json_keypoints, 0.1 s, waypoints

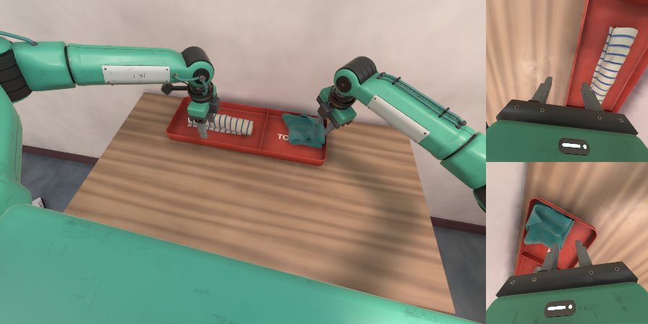R 682 -107 130, 16 8 -98, -78 -60 -17, 34. L 589 248 133, 0 0 -100, 100 1 0, 60. Base. Head 14 55. Camera 125 17 673, 55 14 -82, 24 -97 0
{"right": {"points": [663.6, -116.5, 248.4, 703.6, -90.9, 134.9, 661.1, -123.3, 125.6]}, "left": {"points": [589.2, 247.9, 252.7, 628.9, 248.4, 132.6, 549.2, 248.0, 132.7]}, "base": [0.0, 0.0, 0.000], "head": [0.243, 0.966]}

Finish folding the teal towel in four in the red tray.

{"right": {"points": [679.7, -94.7, 239.4, 712.1, -67.8, 123.4, 674.5, -111.1, 117.1]}, "left": {"points": [589.7, 249.1, 252.4, 629.2, 249.7, 132.3, 549.6, 249.2, 132.5]}, "base": [0.3, 0.2, 0.001], "head": [0.231, 0.964]}
